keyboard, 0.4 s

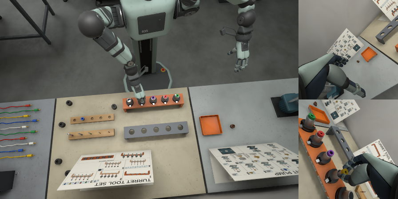R -49 922 345, -1 100 -2, 37 -1 -93, 12, tips 12 26 104, 20 50 105, 5 52 105, -8 36 47. L 414 733 462, 0 100 0, -23 0 97, 81, tips 13 10 103, 18 -89 104, 3 -89 105, -11 -90 102. Base. Camera 1087, 0 94 34, 100 0 0

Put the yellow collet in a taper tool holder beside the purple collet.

R> f15 x12
